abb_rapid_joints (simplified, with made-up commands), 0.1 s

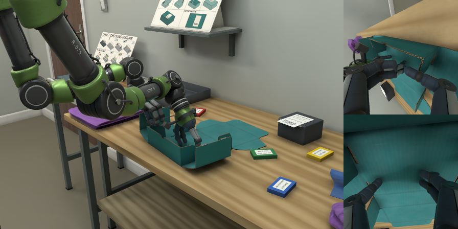R joints -28 23 65 -38 -98 -61, 582 -41 20, 18 3 -98, 0 100 3, 79, tips 0 -49 145, 12 47 146, -12 47 147. L joints -7 3 99 4 -90 -83, 520 63 83, 15 -72 -68, 14 70 -70, 14, tips 0 16 129, 12 -16 130, -12 -16 130. Torso joints 676. Base. Camera -68 -1004 575, 48 80 -35, 85 -53 -4
T_ROB_R: MoveAbsJ [-27.7,23.3,65.1,-38.4,-98.4,-61.1], v10, fine, tool0;
T_ROB_R: g_MoveTo 79.1;
T_ROB_R: Set_thumb [0.0,-48.8,145.3];
T_ROB_R: Set_index [11.5,47.4,146.5];
T_ROB_R: Set_middle [-11.5,47.5,146.7];
T_ROB_L: MoveAbsJ [-6.9,3.3,99.4,4.2,-90.4,-82.7], v10, fine, tool0;
T_ROB_L: g_MoveTo 14.5;
T_ROB_L: Set_thumb [0.0,15.6,128.8];
T_ROB_L: Set_index [11.5,-15.9,130.5];
T_ROB_L: Set_middle [-11.5,-15.9,130.5];
Set_torso [676.4];
Set_base [0.0,0.0,0.0];

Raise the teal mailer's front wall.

T_ROB_R: MoveAbsJ [-27.5,23.2,63.1,-38.0,-96.4,-60.2], v80, fine, tool0;
T_ROB_R: g_MoveTo 78.9;
T_ROB_R: Set_thumb [0.0,-48.3,145.9];
T_ROB_R: Set_index [11.5,49.4,147.5];
T_ROB_R: Set_middle [-11.5,47.4,146.8];
T_ROB_L: MoveAbsJ [-6.8,3.6,98.5,4.5,-89.9,-82.8], v40, fine, tool0;
T_ROB_L: g_MoveTo 20.4;
T_ROB_L: Set_thumb [0.0,21.5,131.6];
T_ROB_L: Set_index [11.5,-15.5,130.4];
T_ROB_L: Set_middle [-11.5,-15.5,130.4];
Set_torso [675.1];
Set_base [-0.2,0.0,0.0];
